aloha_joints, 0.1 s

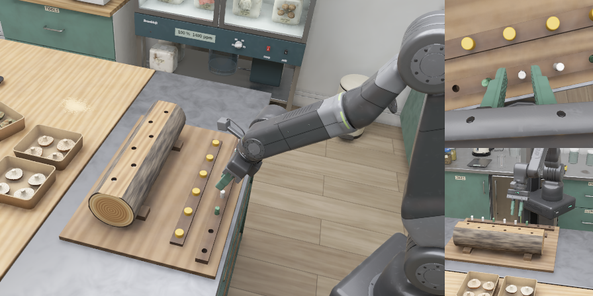R joints 65 29 102 3 26 -6, 217 -470 93, 20 -35 -91, -88 -47 -1, 30. Torso joints 451. Camera 773 69 838, -54 -55 -64, -76 65 9
[1.127, 0.499, 1.778, 0.058, 0.447, -0.097, 0.28, 0.451]

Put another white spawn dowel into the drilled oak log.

[1.133, 0.520, 1.809, 0.065, 0.398, -0.106, 0.28, 0.451]
